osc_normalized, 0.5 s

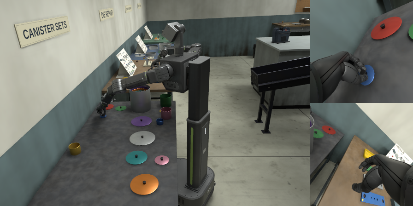R 524 -378 273, 0 1 -100, 97 26 0, 44, tips 13 11 104, 20 68 106, 5 68 105, -8 34 56, -18 32 50. L 663 243 23, 0 0 -100, -100 0 0, 8, tips 13 -28 104, 20 -48 105, 5 -49 105, -8 -34 54, -18 -33 49. Base. Camera -730 1421 908, 53 -74 -41, -83 -56 -5

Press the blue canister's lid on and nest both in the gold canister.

[0.000, 0.000, 0.000, 0.000, 0.000, 0.000, -0.10, 0.000, 0.000, 0.000, 0.000, 0.000, 0.000, 0.000, 0.000, 0.000, 0.000, 0.000, 0.000, 0.000, 0.000, 0.000, -0.478, -0.112, 0.175, 0.000, 0.000, 0.000, 1.00, 0.000, 0.000, 0.000, 0.000, 0.000, 0.000, 0.000, 0.000, 0.000, 0.000, 0.000, -0.017, 0.005, 0.000, -0.009, 0.000, 0.000, 0.000]
